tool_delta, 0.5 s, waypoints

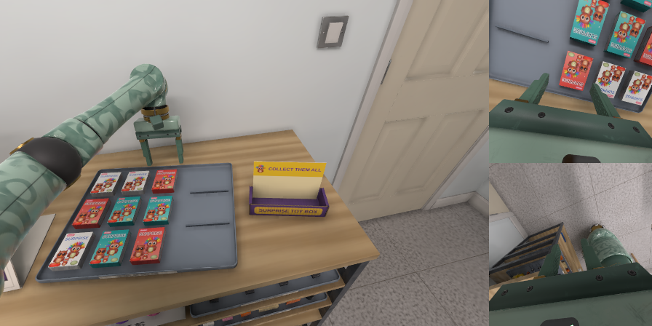R 459 410 146, 0 100 0, 8 0 -100, 39. L -228 428 505, 3 97 -25, -99 0 -13, 78. Base. Head 22 41. Camera 506, 0 66 75, 100 0 0

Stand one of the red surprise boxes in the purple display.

R500500500 L495515504499500504500 B500500500
